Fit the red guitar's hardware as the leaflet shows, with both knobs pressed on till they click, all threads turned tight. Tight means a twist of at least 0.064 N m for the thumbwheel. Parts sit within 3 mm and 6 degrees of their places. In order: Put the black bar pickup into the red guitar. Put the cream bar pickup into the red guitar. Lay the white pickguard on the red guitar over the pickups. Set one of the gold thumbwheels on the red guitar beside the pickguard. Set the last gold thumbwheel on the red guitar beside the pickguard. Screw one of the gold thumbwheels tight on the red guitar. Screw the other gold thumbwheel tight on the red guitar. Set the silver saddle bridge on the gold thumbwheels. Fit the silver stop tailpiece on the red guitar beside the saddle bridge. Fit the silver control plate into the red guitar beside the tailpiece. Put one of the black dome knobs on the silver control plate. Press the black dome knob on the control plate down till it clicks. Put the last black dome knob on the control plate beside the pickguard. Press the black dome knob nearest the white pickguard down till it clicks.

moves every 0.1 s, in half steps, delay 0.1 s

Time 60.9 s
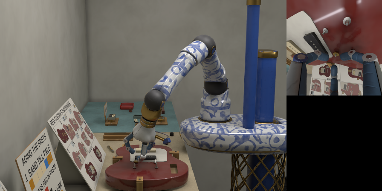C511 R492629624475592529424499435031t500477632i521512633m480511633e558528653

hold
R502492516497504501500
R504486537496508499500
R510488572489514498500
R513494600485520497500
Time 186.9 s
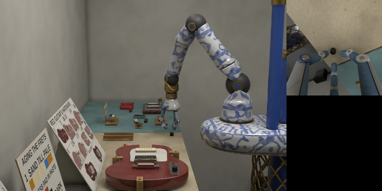C511 R535638762500600500450500586036t500474646i523513646m477513646e560507726

R499504497
R501512496
R502522494
R503528495
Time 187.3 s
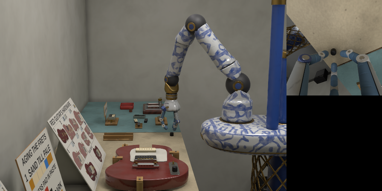C511 R535639761500600500450500587036t500474646i523513646m477513646e559507726

R502528497
R500522500
R500514500
R500508500
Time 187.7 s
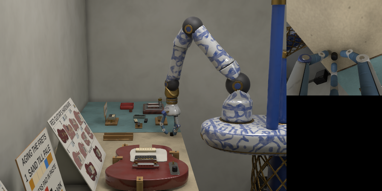C511 R535645761500600500450500586036t500474646i523513646m477513646e556510729

R500504500
hold
hold
Rt500502500i498499500m502499500
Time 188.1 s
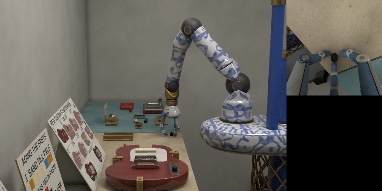C511 R535646761500600500450500586036t500474646i523513646m477513646e555511730

Rt500505500i496498500m504498500
Ri496498500m504498500
Rt500505500i496498500m504498500
Rt500505500i496498500m504498500
Rt500505500i496498500m504498500
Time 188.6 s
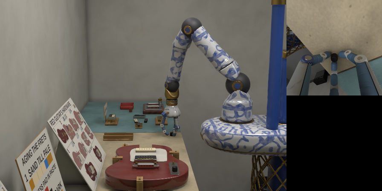C511 R535646761500600500450500586026t500480646i519511647m482510647e555511730

Rt500505500i496497500m504498500
Rt500505500i496497500m504498500
Rt500505500i496497500m504497500
Rt500501499i498499499m502499499
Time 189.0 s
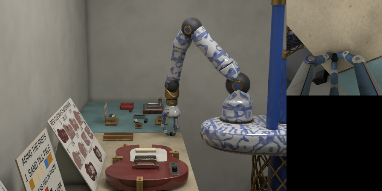C511 R535646761500600500450500586017t500485647i515509647m485509647e555511730

Rt500504497i494497496m506496496
Rt500507496i490494494m510494494
Rt500509496i489494494m511494494
Ri490494495
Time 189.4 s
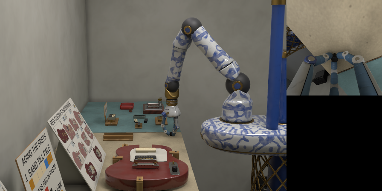C511 R535646761500600500450500586015t500486646i514508646m486508646e555511730

hold
hold
R500492500
R500480500
R499462494500498500500
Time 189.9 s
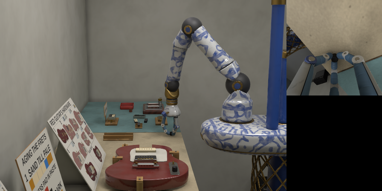C511 R535645761500600500450500586014t500487646i514508646m486508646e555511730

R499448487501496498500
R499438466501488498500
R497434440500480500500
R495446415500474500500
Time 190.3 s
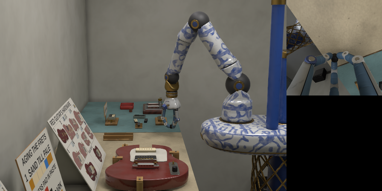C511 R535633755500600500444500583014t500487646i514508646m486508646e562504722

R494464397501468498500
R494480387501464498500
R491490383498462499500
R493496385497464501500
